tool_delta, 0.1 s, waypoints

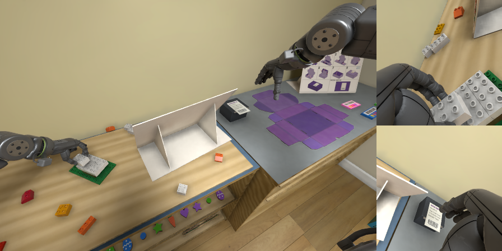R 251 235 428, 0 100 0, -20 0 98, 81, tips 13 -10 103, 18 89 104, 3 90 105, -11 90 102, -24 88 86. L -410 471 328, 1 100 -1, -34 -1 -94, 26, tips 12 -20 104, 21 -58 106, 6 -59 105, -8 -35 48, -18 -34 43. Base. Head -12 43. Camera 569, 0 68 73, 100 0 0

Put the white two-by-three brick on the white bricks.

R500499499501500500500 L498487510501499501486t504471489i497517495m499514495r500500500l500501501 B500500500
